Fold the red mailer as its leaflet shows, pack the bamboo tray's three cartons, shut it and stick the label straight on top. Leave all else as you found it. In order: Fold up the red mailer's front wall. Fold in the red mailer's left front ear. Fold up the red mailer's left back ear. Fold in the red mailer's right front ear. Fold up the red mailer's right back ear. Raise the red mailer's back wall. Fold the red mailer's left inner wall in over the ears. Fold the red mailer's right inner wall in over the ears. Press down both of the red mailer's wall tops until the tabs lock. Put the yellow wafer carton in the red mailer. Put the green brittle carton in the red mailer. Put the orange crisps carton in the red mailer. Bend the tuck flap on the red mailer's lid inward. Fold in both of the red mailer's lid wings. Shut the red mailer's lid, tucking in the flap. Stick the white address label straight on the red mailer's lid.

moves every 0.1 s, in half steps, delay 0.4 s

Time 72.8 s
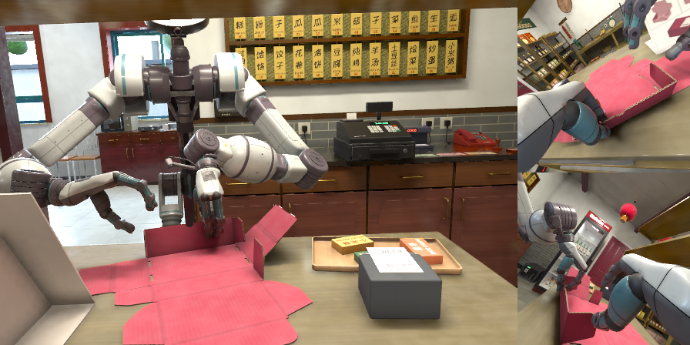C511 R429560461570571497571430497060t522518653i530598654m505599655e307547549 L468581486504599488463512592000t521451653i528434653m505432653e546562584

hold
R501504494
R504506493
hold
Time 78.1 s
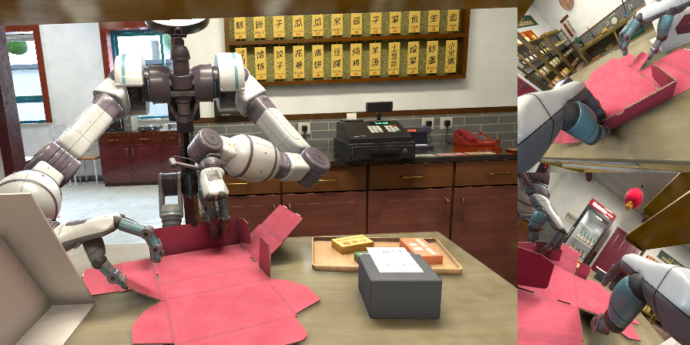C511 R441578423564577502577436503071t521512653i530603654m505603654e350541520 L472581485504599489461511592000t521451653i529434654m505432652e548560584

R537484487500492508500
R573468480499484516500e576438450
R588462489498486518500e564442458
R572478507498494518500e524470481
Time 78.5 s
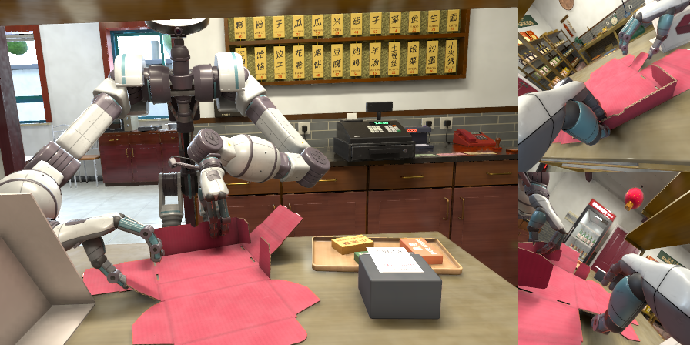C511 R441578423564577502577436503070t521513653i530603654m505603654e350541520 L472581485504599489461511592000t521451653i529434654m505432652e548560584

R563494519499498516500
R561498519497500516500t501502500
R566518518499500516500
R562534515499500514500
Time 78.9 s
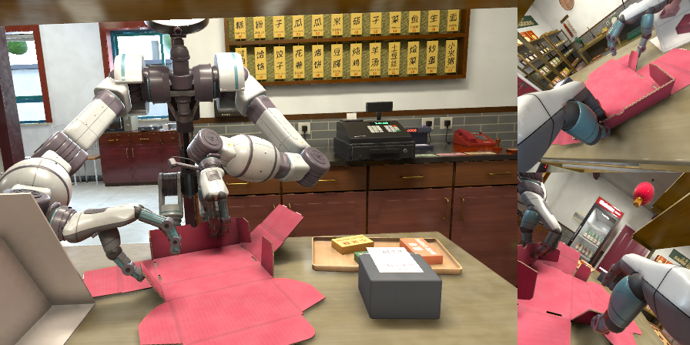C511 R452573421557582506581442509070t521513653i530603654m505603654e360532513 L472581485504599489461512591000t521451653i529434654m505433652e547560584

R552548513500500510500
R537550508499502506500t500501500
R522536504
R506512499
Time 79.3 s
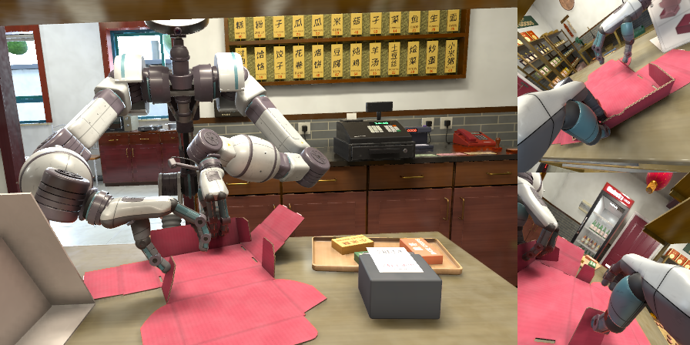C511 R464573426547588506588453510070t522513653i530603654m505603654e364531512 L472581485504599489461512591000t521451653i529434654m505433652e548560585

R486478491500500498500e480488496
R464456485501500494500e466484495
R440452475501500486500e460488498
R426464473502500480500t500499500
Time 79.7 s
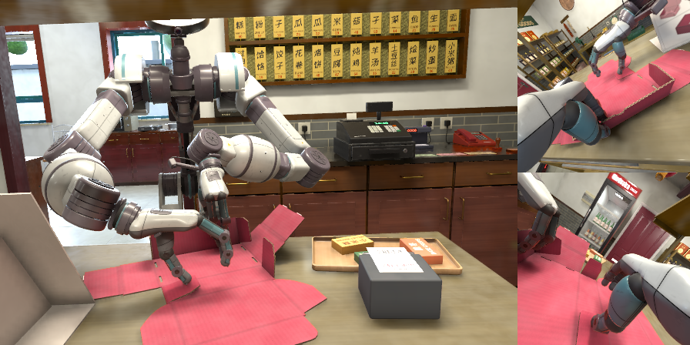C511 R473582429542591505590458510069t522513653i530603654m505603654e369533513 L472581485504599489461512591000t521451653i529434654m505433652e547560584

R421474469504500480500
R428478471504500482500
R448458477503500486500
R466438485502498492500
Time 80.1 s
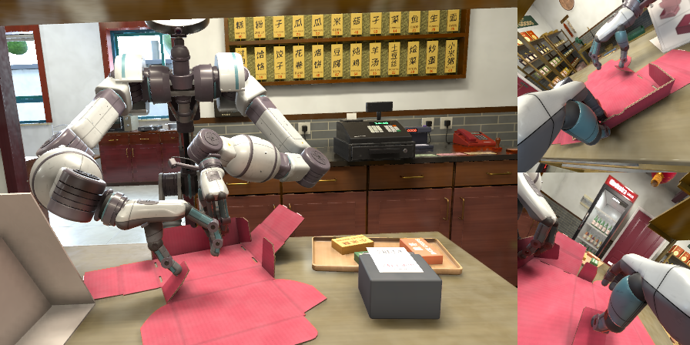C511 R466574426546589505588454510069t522514653i530603654m505603654e364531512 L472581485504599489461512591000t521451653i529434654m505433652e547560584

R486450491501498496500
hold
hold
hold
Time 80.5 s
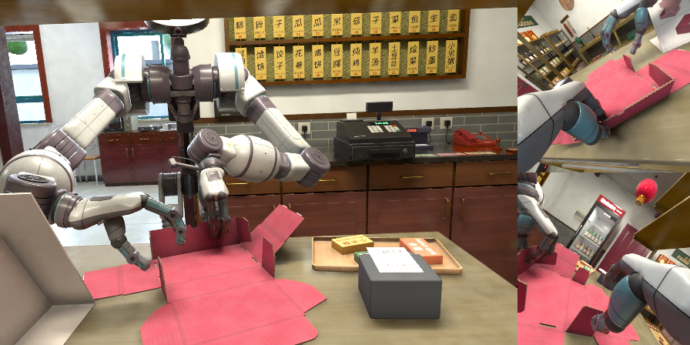C511 R452567421557582506581442509070t522513653i530603654m505603654e358531513 L472581485504599489461512591000t521451653i529434654m505433652e548560585

hold
hold
hold
R501506496
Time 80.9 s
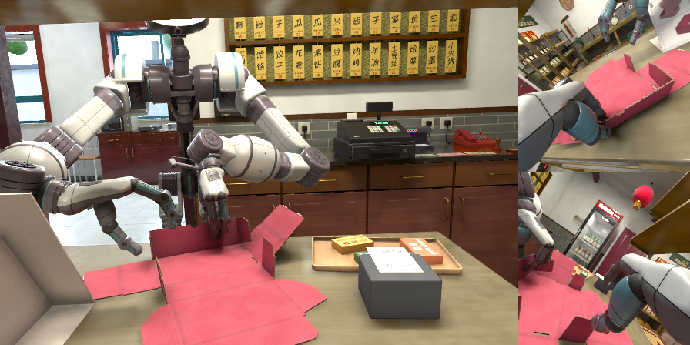C511 R450560421559581507580441510070t522513653i530603654m505603654e357529512 L472581485504599489461512591000t521451653i529434654m505433652e548560585

hold
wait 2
R466506516500502500500e445514517 L500508498
R430508535500504498500e403528535 L500496498
R405508544501504496500e390532547 L498494498502504498500
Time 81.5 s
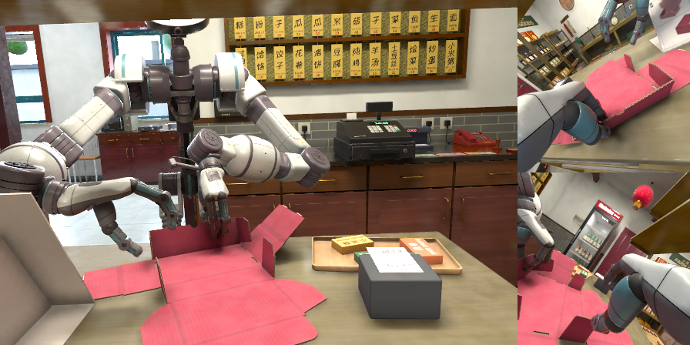C511 R450560421559581507580441510070t522513653i530603654m505603654e357529512 L472581485504599489461512591000t521451653i529434654m505433652e548560585

R409500545501504494500e402526549 L494494501500510500500
R413504547 L495498503500516500500
R415508548503502496500 L499500504502522500500
R415506546501504496500 L497500504502524500500e529480510
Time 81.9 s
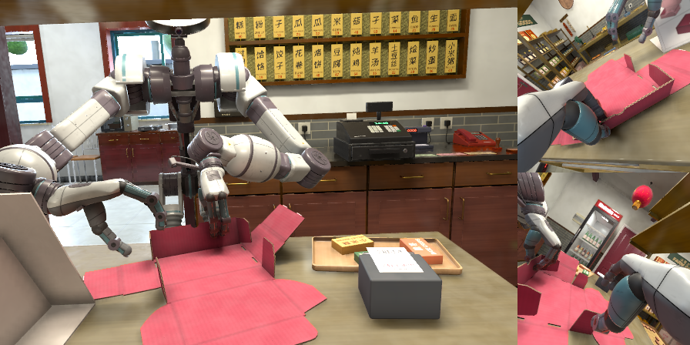C511 R441561425559581506580441508070t522513653i530603654m505603654e347532516 L472581484504599490461511592000t521451653i529433654m505433653e547560584

R412508543501504496500 L495500503500524502500
R412508543501502496500e424504554 L495502503500518502500
R413508545503502496500e426500552 L497504504502512500500
R413506545503502496500e429498555 L500516502502508500500
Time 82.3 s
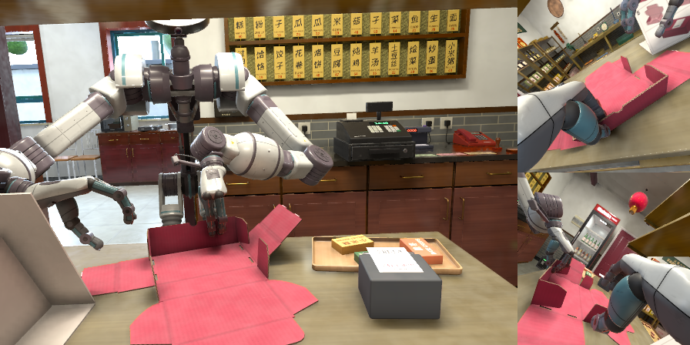C511 R423561435561579504579439506070t522513653i530603654m505603654e327537526 L471580485503599490473511596000t522451653i529433654m505433653e550558585

R418506540501502496500e438498553 L502526500
R450506524 L502522502
R484506509 L502522502
R503504496502500500500
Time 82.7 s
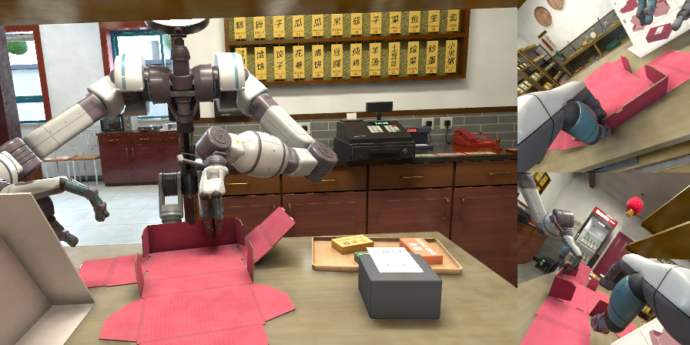C511 R404562444563578502578437503070t522513653i530603654m505603654e310538538 L470580485502599490485511598000t522451653i529433654m505433653e554556586

hold
hold
hold
hold
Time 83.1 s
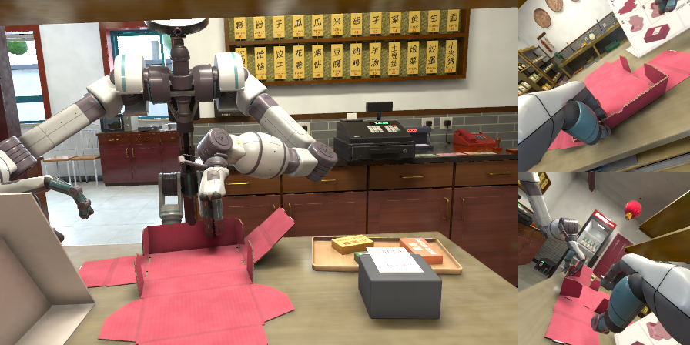C511 R395562449564577501576436503070t522513653i530603654m505603654e301538546 L470581486501599489486511598000t522451653i529433654m505434652e555556588

R501502496
hold
R499500496
hold
hold
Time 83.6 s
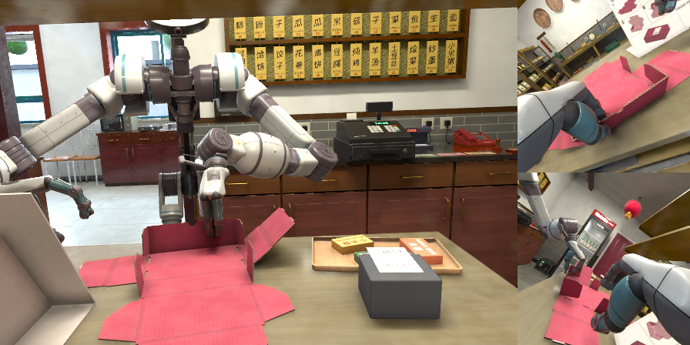C511 R395563449564577502577436502070t522513653i530603654m505603654e301538546 L470581486501599489486511598000t522451653i529433654m505434652e555556588

hold
R510516490 L505490497501500515500
R515528485 L507462497503500527500
R515522489 L509444496502500531500e527484520
L506442499500500529500e525482517
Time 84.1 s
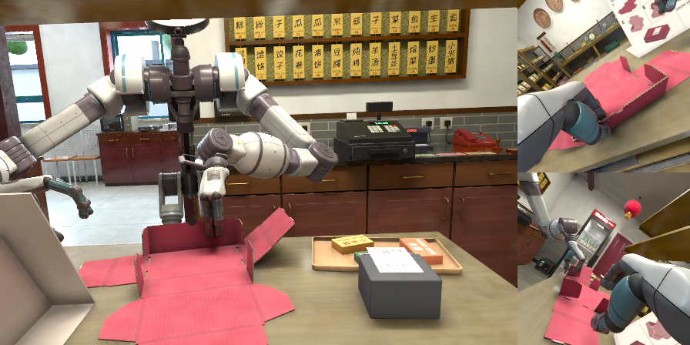C511 R395562448564577502577436502070t522513653i530603654m505603654e301538546 L470581486501599489486511598000t522451653i529433654m505434652e555556588

R500500502 L504458503499500522500e518488514
R502502502 L502474502499500514500
R514502503
R532502504 L500498498
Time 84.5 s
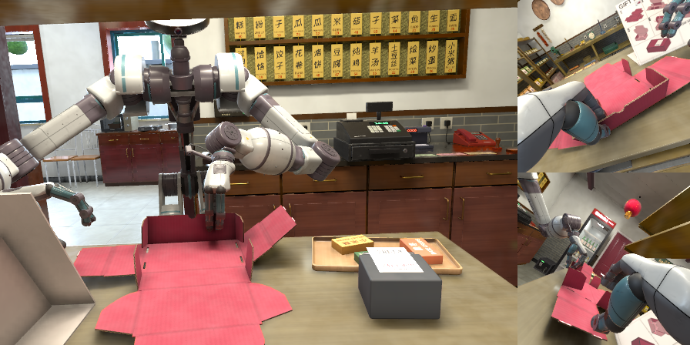C511 R397566446564577502577436502070t522513653i530603654m505603654e304539544 L470575485487599490484508598000t522451653i529433654m505434652e558555590

R553504511 L500502500502500502500
R566502516e516508493 L500502500
R547500512 L500508502499500494500
R518498504 L496518501499500485500
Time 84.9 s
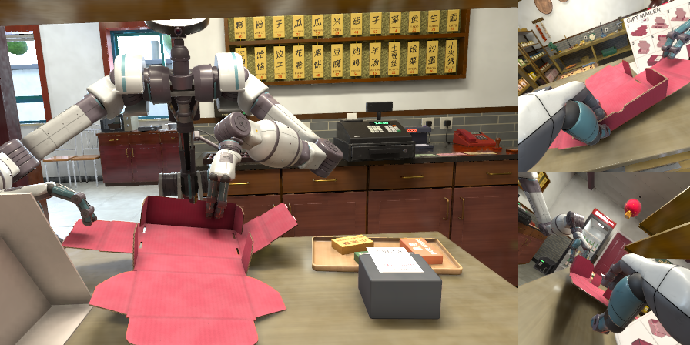C511 R398566447564577502577436502070t522513653i530603654m505603654e304539544 L471568485476597489484507598000t522451653i529433654m505434652e561553592

L492532500501500476500
Rt499499500 L492538498502500470500
L494544499500500471500
L498546500501500478500
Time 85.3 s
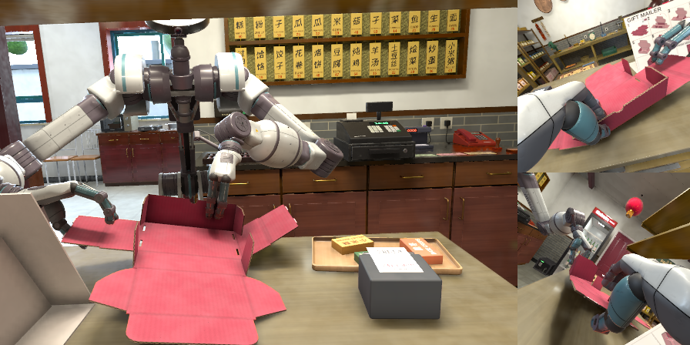C511 R409566449564577502577436503070t522513653i530603654m505603654e307541543 L471568485478597489483507598000t522451653i529433654m505433653e561553592

L498546502500500488500
Rt500501500 L500542502e497506504
L502532502e503504507
hold
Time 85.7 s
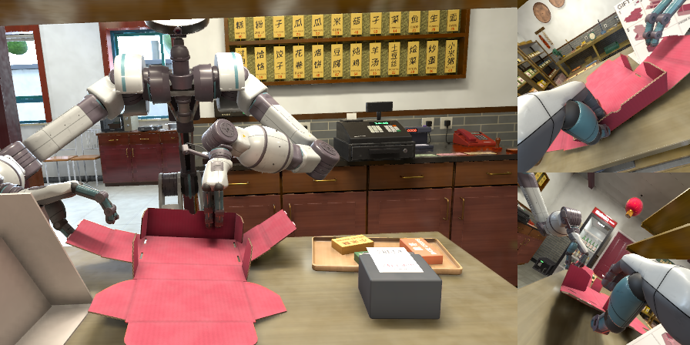C511 R409566449564577502577436502071t521512653i530603654m505603654e307541543 L470576485496599489485510598000t522451653i529433654m505433653e556554588

Rt501502500
hold
Rt501503500
hold
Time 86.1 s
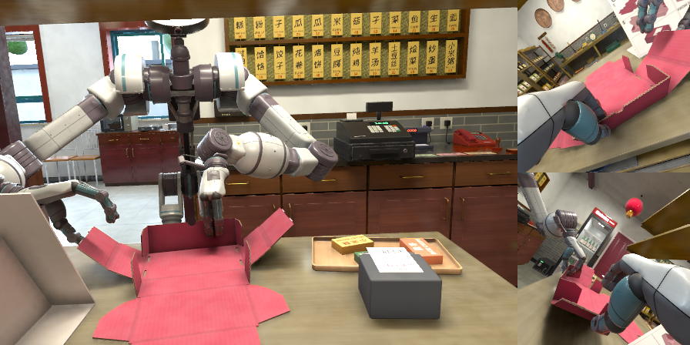C511 R409566449564577502577436502072t521511653i530603654m505603654e307541543 L470581486501599488485512598000t522451653i529433654m505434652e555555587

R516500503
R538494514502504502500
R556486518501506504500
R558476514499504506500
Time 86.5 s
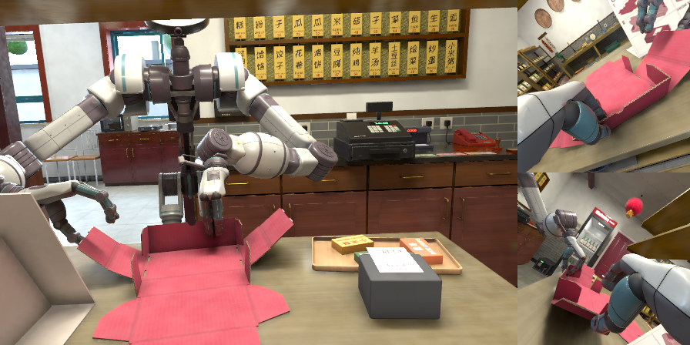C511 R409566449564577502577436502071t521512653i530603654m505603654e307541543 L470581486501599488485512598000t522451653i529433654m505434652e555556588

R560474508499500504500t501503500e510488484
R560478506501500504500e514488480
R560486506e516494481
R560494508500500502500
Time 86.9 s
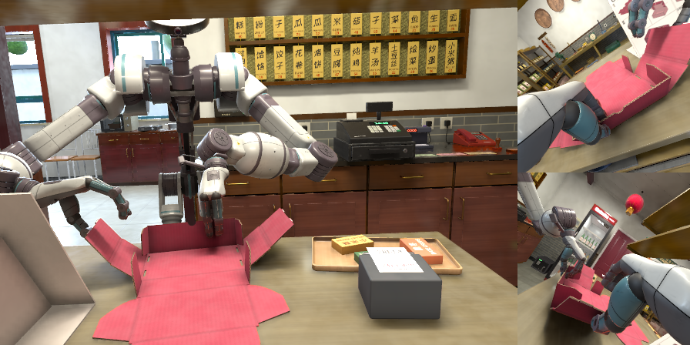C511 R417564452562578500578438500071t521512653i530603654m505603654e307542543 L470581486501599488485512598000t522451653i529433654m505434652e555556588

R562502507499500504500
R564506507501500504500t500501500
R552510505501500504500
R530508502t500500501
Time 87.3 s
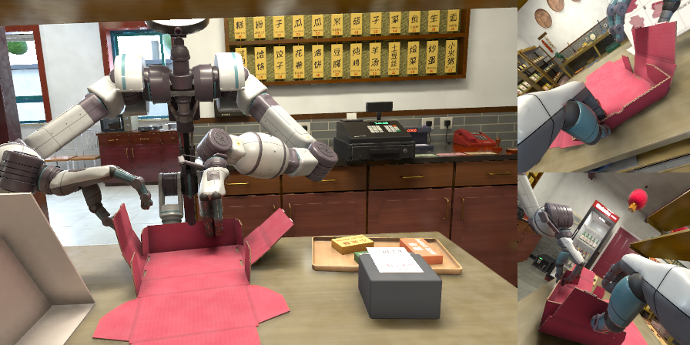C511 R429559455560580500580440500069t522514653i530603654m505603654e309539540 L470581486501599488485512598000t522451653i529433654m505434652e555556588

R503504496t500499500
R475502491501500496500e486496509
R444502484499500494500
R412504480500500492500
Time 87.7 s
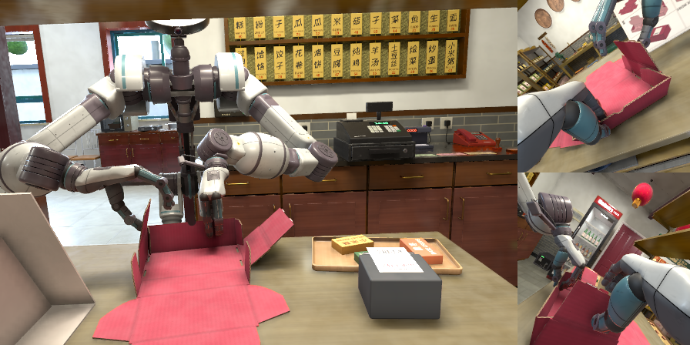C511 R440560456557582501582443500069t522514653i530603654m505603654e315540536 L470581486501599488485512598000t522451653i529433654m505434652e555556587

R394516478502500492500
R393532476501500494500e465502532
R402540478e470498525
R406538479e476498519
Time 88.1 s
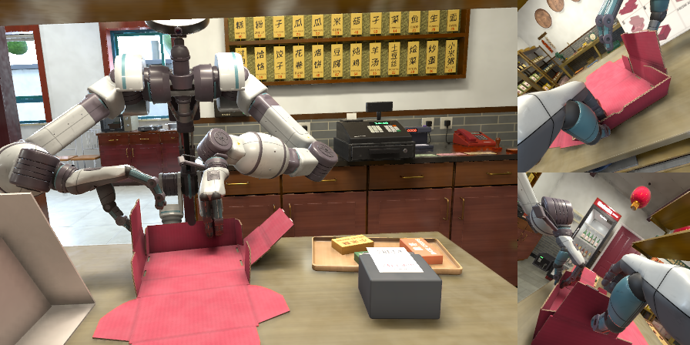C511 R433560455559581500581441501070t521513653i530603654m505603654e312540537 L470581486501599488485512598000t522451653i529433654m505434652e555556588

R424508482e479490512
R450458486e477472501
R477438491e480468496
R493464496 L504524499
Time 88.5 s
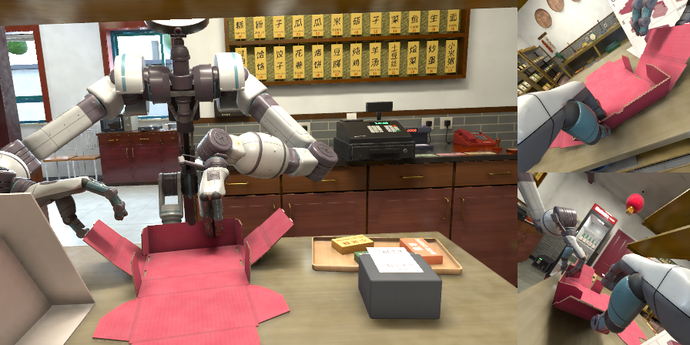C511 R411566451562578500578438501070t521513653i530603654m505603654e305541544 L470581486501599488485512598000t522451653i529433654m505434652e555556588

hold
hold
hold
hold
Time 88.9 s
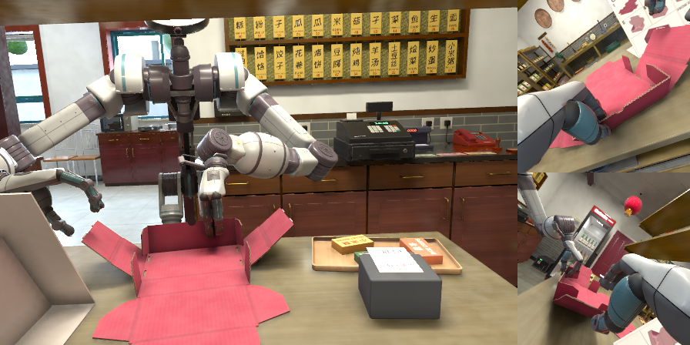C511 R401558450562578500578438501070t521513653i530603654m505603654e301536545 L470581486501599488485512598000t522451653i529433654m505434652e555555588

hold
R503504495
hold
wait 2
R531498478501496515500t500502500i500498500m500498500
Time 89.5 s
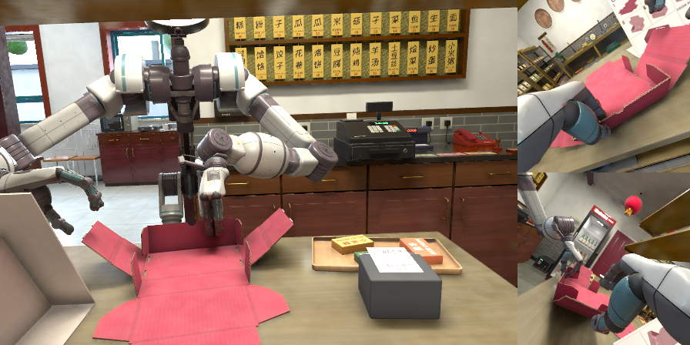C511 R401558450562578500578438501070t521513653i530603654m505603654e300536545 L470581486501599488485512598000t522451653i529433654m505434652e555556588

R560494457502490529500t500506500i500495500m500495500
R578490447501488537500t500509500i500491500m500492500
R576494448501488537500t500511500i500489500m500489500
R572494449501488537500t500511500i500489500m500489500e587444416
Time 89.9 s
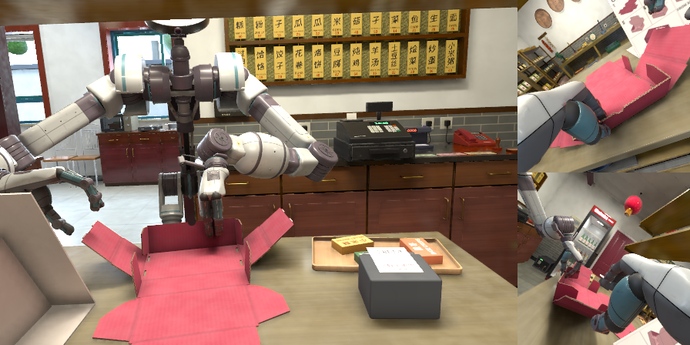C511 R401558449561579500579439501070t521513653i530603654m505603654e301536545 L470581486501599488485512598000t522451653i529433654m505434652e555556588

R569494451501488537500t500505500i500498500m500494500e594440419
R571494451501488537500t500505499i500496499m500498499e601440425
R570498455501490535500t500498500i500499500m500499500e605444434
R564498458500490531500t500501500i500496500m500496500e601448445
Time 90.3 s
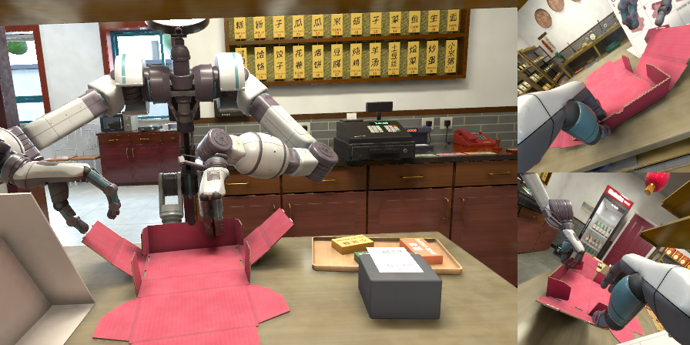C511 R416557440540592506591460508050t522523653i530593655m505594655e315529529 L470581486501599488485512598000t522451653i529433654m505434652e555556588

R553498462499492526500t500502501i500497501
R543502470499494522500t500510498i500495499m500497499
R533500476500494518500t499500500i500499500m500499500
R524502482500496512500t500501500i500499500
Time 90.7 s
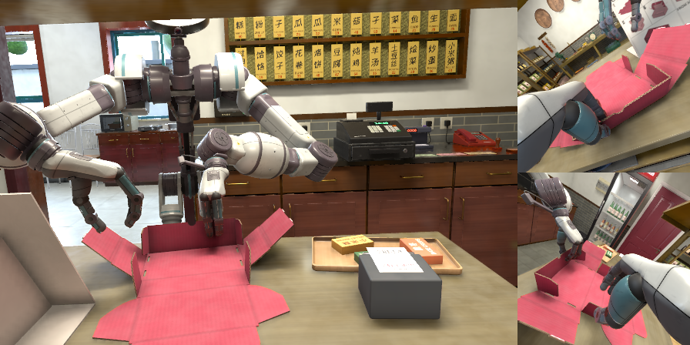C511 R427556432518598509597481515041t522528653i530589654m505589654e336517513 L470581486501599488485512598000t522451653i529433654m505434652e555556588

R515508489498498508500t500497501i500501501
R506524493
R501542494
R501566496
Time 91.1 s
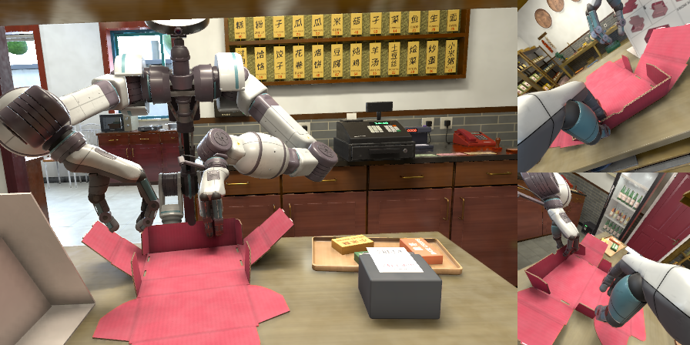C511 R436555426500599510598498521033t521532652i530585654m505586654e354508505 L470581486501599488485512598000t522451653i529433654m505434652e555556588

R503574495
R503554496
hold
R501504496500500500500
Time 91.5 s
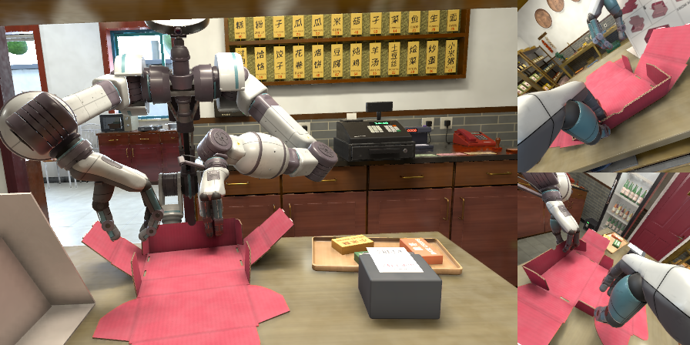C511 R437561425498600510598500521035t521530653i530586655m505586654e359508505 L470581486501599488485512598000t522451653i529433654m505434652e555556588

R500504498
hold
hold
hold
